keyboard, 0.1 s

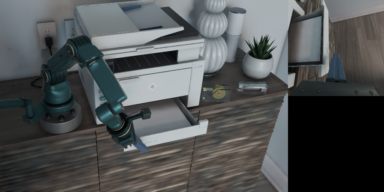R 18 706 744, 44 84 33, 19 27 -94, 0. Camera 749, 2 56 83, 100 -3 0

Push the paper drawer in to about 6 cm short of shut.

> a3 w9
